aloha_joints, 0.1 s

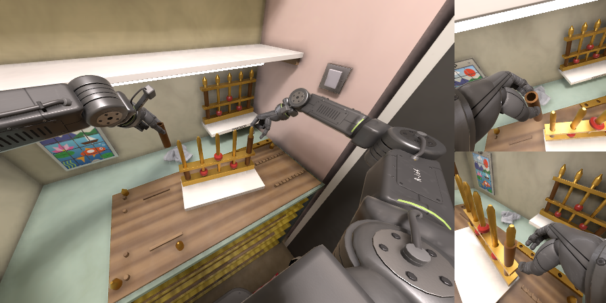R joints 79 76 -76 82 119 -59 -10, 537 -395 218, -11 44 -89, 97 26 1, 33, tips 12 17 104, 20 62 105, 6 62 105, -8 33 55, -18 33 50. L joints 114 24 -102 96 74 -55 101, 581 -40 326, 7 -49 -87, -99 -14 0, 18, tips 13 -24 104, 20 -54 105, 5 -56 105, -9 -36 47, -18 -35 43. Torso joints 734. Base. Camera 128 -41 591, 66 -34 -67, -46 -89 0
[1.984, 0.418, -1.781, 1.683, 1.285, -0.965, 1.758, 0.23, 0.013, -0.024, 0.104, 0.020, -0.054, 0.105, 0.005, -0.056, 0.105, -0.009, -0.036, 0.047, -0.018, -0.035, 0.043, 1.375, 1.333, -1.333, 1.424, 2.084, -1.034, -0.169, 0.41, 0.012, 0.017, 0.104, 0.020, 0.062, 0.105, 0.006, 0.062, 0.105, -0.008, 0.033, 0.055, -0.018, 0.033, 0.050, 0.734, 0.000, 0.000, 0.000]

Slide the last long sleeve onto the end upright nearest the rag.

[1.990, 0.348, -1.731, 1.595, 1.386, -0.939, 1.611, 0.04, 0.014, -0.037, 0.101, 0.019, -0.047, 0.103, 0.005, -0.051, 0.103, -0.009, -0.035, 0.047, -0.018, -0.035, 0.043, 1.375, 1.333, -1.333, 1.425, 2.084, -1.034, -0.168, 0.42, 0.012, 0.016, 0.104, 0.020, 0.062, 0.105, 0.006, 0.062, 0.105, -0.008, 0.033, 0.055, -0.018, 0.033, 0.050, 0.734, 0.000, 0.000, 0.000]
